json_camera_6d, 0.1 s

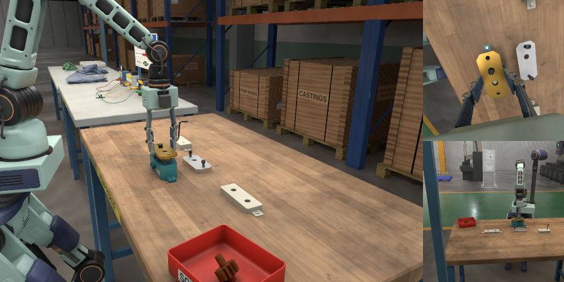R -153 13 1036, 0 95 31, 89 -15 44, 57. Base. Camera 431, 0 -95 -31
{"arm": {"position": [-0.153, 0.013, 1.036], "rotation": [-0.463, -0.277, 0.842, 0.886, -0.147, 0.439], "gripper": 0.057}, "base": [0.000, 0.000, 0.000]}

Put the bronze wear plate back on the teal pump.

{"arm": {"position": [-0.154, 0.010, 1.036], "rotation": [-0.463, -0.277, 0.842, 0.886, -0.148, 0.438], "gripper": 0.047}, "base": [0.000, 0.000, 0.000]}
